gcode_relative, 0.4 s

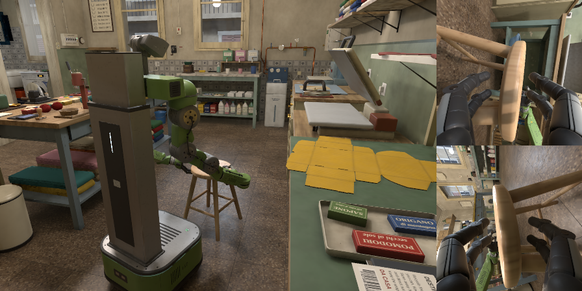R 572 -127 433, 56 80 -24, -14 -20 -97, 66, tips 18 -41 147, 18 41 147, -18 40 147, -18 -41 146. L 573 138 433, 56 -79 -24, 14 -20 97, 66, tips 18 41 146, 18 -40 147, -18 -41 147, -18 41 147. Base. Camera -864 -1003 1218, 79 52 -33, 55 -84 0

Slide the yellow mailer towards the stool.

T1 G91 G1 X-33.7 Y-47.8 Z-0.1 A0.0 B0.0 C0.0 S65.8
T2 G91 G1 X-33.8 Y48.0 Z0.3 A0.0 B0.0 C0.0 S66.3
